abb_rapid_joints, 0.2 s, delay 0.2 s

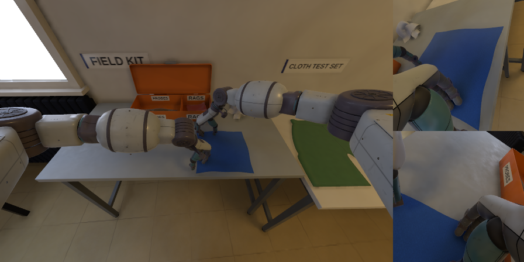R joints 104 31 -101 79 101 -55 -39, 775 -67 848, -3 -23 -97, 14 96 -24, 50, tips 21 23 153, 30 93 155, 6 94 154. L joints 99 37 -99 116 56 -62 44, 571 -8 849, -17 17 -97, -71 66 24, 50, tips 21 -23 153, 29 -93 154, 6 -94 155. Torso joints 481. Base. Head 0 45. Camera 195 0 1447, 71 0 -71, 0 -100 0
T_ROB_R: MoveAbsJ [104.3,30.8,-100.7,78.6,100.5,-54.8,-39.1], vmax, fine, tool0;
T_ROB_R: g_MoveTo 49.8;
T_ROB_R: Set_thumb [21.3,23.2,153.1];
T_ROB_R: Set_index [29.7,93.2,154.7];
T_ROB_R: Set_middle [5.6,93.6,154.3];
T_ROB_L: MoveAbsJ [99.0,36.9,-99.5,116.4,55.8,-62.3,44.2], vmax, fine, tool0;
T_ROB_L: g_MoveTo 49.6;
T_ROB_L: Set_thumb [21.1,-23.3,153.1];
T_ROB_L: Set_index [29.4,-93.1,154.5];
T_ROB_L: Set_middle [5.7,-93.5,154.6];
Set_torso [481.3];
Set_base [0.0,0.0,0.0];
Set_head [0.1,45.1];

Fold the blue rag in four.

T_ROB_R: MoveAbsJ [104.0,27.6,-100.7,79.3,98.0,-54.2,-34.5], vmax, fine, tool0;
T_ROB_R: g_MoveTo 52.4;
T_ROB_R: Set_thumb [21.5,23.7,153.2];
T_ROB_R: Set_index [30.1,98.6,155.2];
T_ROB_R: Set_middle [5.6,93.7,153.9];
T_ROB_L: MoveAbsJ [98.5,42.1,-99.6,119.4,55.8,-61.7,42.0], vmax, fine, tool0;
T_ROB_L: g_MoveTo 50.4;
T_ROB_L: Set_thumb [21.2,-23.7,153.9];
T_ROB_L: Set_index [30.0,-94.7,154.7];
T_ROB_L: Set_middle [5.7,-93.2,154.8];
Set_base [0.0,0.2,0.0];
